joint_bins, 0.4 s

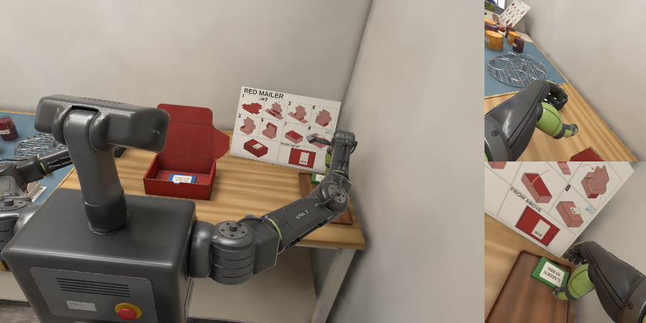R joints 77 49 -57 39 67 -60 -1, 644 -550 891, 1 -1 -100, 97 -23 1, 67, tips 15 7 124, 21 89 125, 4 90 125, -12 89 121, -27 91 109. L joints 68 44 -68 101 8 -76 149, 668 239 981, 85 -32 -43, -36 -93 -1, 60, tips 15 -9 125, 21 -84 125, 4 -85 125, -12 -85 122, -27 -87 109. Torso joints 336. Base. Camera -355 -233 1587, 82 1 -57, 7 -100 7

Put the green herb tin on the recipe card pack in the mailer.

112 128 130 131 128 142 133 183 128 128 128 128 128 128 128 128 128 128 128 128 128 128 128 128 128 128 128 128 128 128 159 128 128 128 128 128 128 128 128 128 128 128 128 128 128 128 128 128 128 128
